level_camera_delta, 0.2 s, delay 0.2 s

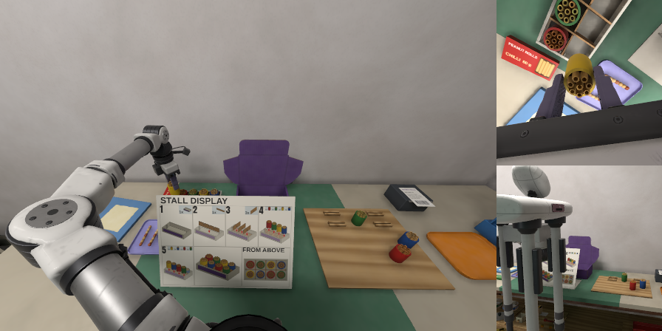R -316 470 519, 0 100 -1, 72 0 -69, 38. Base. Camera 1481, 0 58 81, 100 0 0

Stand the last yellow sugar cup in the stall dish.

R500518502500500500496 B500500500
